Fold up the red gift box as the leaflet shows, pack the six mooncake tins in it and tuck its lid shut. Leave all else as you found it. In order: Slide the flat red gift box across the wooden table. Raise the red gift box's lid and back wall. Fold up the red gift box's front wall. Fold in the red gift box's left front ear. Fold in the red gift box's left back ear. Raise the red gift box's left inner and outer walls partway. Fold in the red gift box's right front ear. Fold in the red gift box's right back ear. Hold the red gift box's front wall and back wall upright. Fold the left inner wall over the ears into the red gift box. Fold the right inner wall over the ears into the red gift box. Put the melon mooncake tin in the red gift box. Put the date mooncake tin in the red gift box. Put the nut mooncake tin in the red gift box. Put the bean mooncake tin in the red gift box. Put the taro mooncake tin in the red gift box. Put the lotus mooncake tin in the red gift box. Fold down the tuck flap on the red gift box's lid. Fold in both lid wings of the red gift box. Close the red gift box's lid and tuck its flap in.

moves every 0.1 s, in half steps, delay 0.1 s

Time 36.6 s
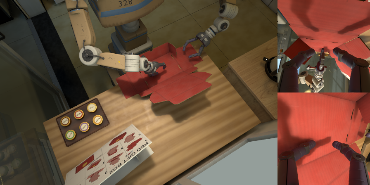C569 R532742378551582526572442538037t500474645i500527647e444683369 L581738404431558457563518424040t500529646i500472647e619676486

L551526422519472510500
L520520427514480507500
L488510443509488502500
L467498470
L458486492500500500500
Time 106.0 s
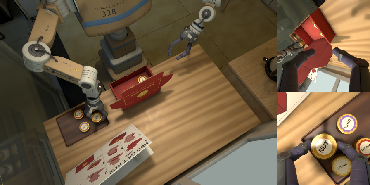C569 R443735307492591460402500520049t500467646i500533646e404644346 L547699378448574458585551485039t500528646i500473646e598640463

R523448599e528452508
R544452595e566440515
R568452582500500502500e593428526
R588460570e609444533
R599474563e617460541
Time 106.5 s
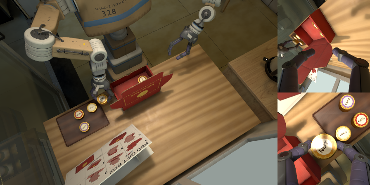C569 R454722329493591459402501519049t500467646i500533646e414630349 L547699378448574458585551485039t500528646i500473646e598640462

R609486551e616478546
R610492530502498500500e605500544
R598506508
R576530492
R544536485
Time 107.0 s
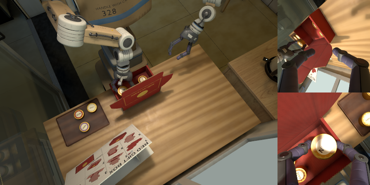C569 R481721337492591460402500519049t500467646i500533646e441626360 L547699379448574458585551485039t500528646i500473646e598640462

R514518491
hold
R496498501
hold
hold
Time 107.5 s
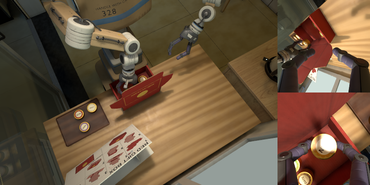C569 R485725335493591460402500519049t500467646i500533646e447631361 L547699379448574458585551485039t500528646i500473646e598640462

R496528501
R496558501
R496572501
R496568501
R496554503e507552494
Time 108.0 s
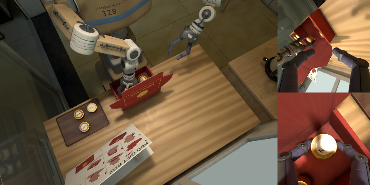C569 R485739335492591460402500519049t500467646i500533646e449641360 L547699378448574458585551485039t500528646i500473646e598640462

R496534503e503540495
R496514501e502522498
R498502500e502512500
hold
hold
